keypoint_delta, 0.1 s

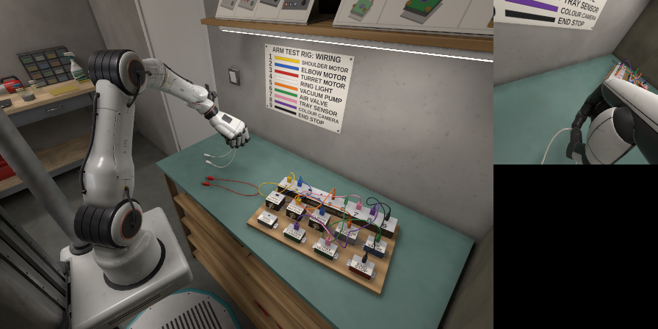R -84 611 954, 5 99 16, 93 1 -37, 0, tips 24 58 155, 27 74 157, 9 64 89, -14 61 79, -31 60 72. Base. Camera 731, -4 60 80, 100 7 0

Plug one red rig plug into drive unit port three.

R523526490497499502506499499t504521487i505479486m500500500r499500500l501500500 B500500500
